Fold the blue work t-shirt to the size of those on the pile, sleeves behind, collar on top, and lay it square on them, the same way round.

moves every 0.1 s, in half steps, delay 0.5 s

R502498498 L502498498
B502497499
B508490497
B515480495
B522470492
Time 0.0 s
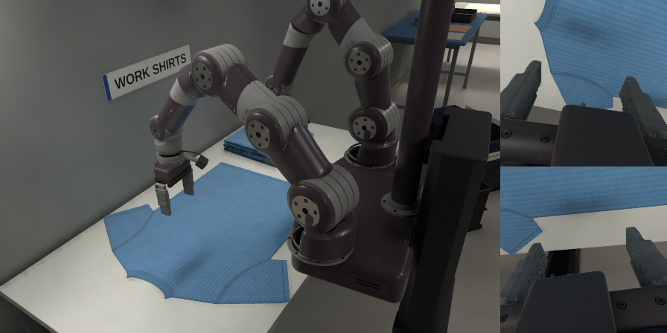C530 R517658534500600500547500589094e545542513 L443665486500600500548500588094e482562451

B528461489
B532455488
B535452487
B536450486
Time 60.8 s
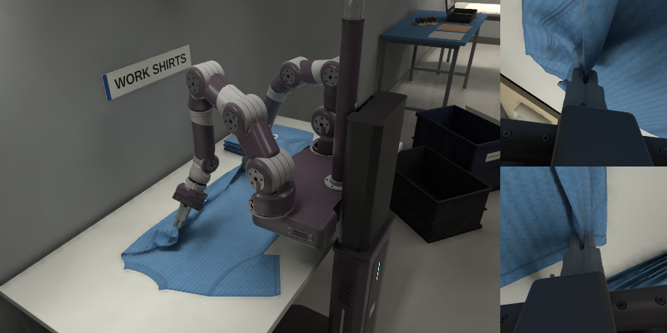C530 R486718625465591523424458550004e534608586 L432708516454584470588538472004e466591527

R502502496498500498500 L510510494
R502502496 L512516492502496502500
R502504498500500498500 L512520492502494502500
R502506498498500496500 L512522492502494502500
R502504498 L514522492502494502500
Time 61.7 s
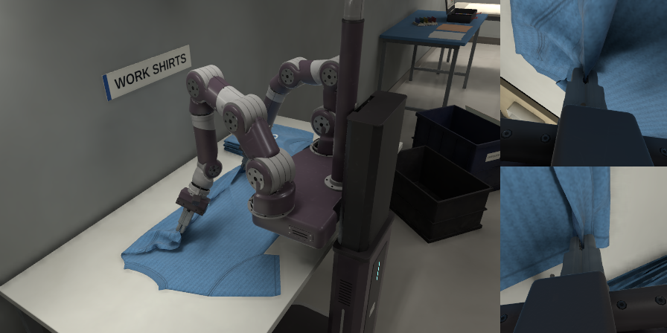C530 R486720624466592522424460551004e534608587 L435712515454584470588540475004e466595528

L504506498502498502500
hold
L502498500
hold
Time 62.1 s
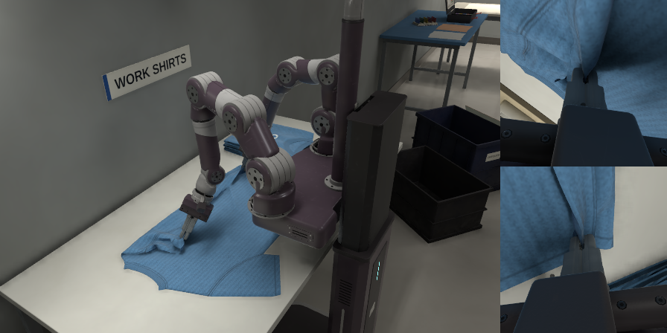C530 R486721624468592521423462551004e532608588 L437718513454583470589542480004e465600530

R502498498500500500530 L502500498500500500530
R502498498500500496500 Le504500496
R504498498498500494500 L504498498
R506498496494500492500 L506496498
R506498496492500490500 L508498498
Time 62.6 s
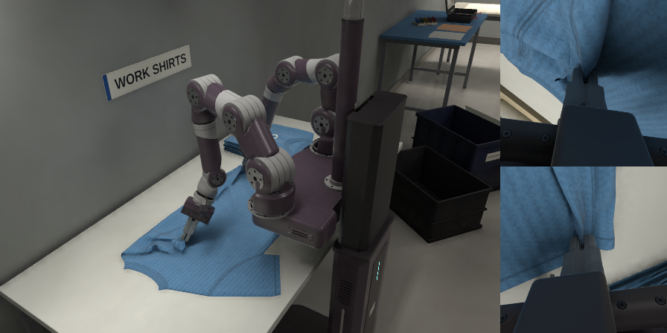C530 R486721624469593520423463552004e531608589 L437719513454583470589543481004e465602531

R506500496494500490500 L506498498
R506500496496500492500 L506498498498500498500
hold
R502498498500500498500 L502498498500500500500
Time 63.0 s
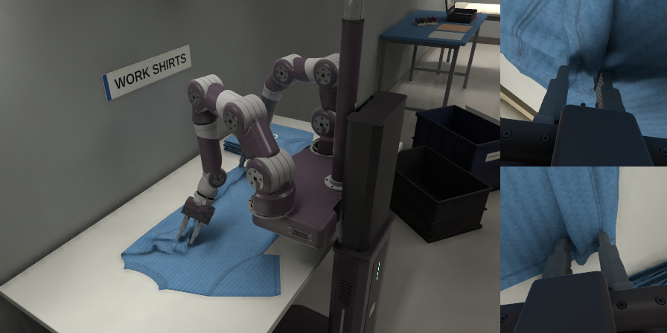C530 R487721624471594520422465552034e529606591 L438719513454583470589543481034e465602531

hold
hold
L500500498
hold
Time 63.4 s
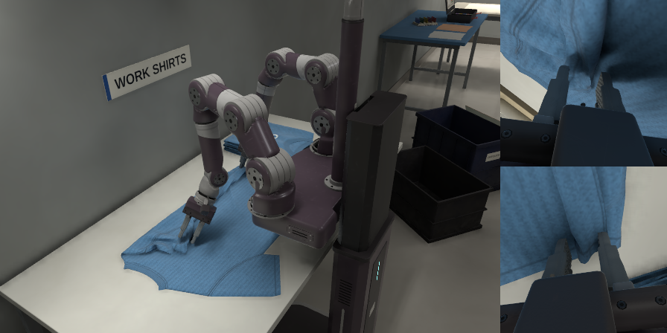C530 R488721623478596515420473553034e522602596 L439719513454583469589542481034e466602531

hold
R502498498e502502498
Re508506494 Le500500500
hold
hold
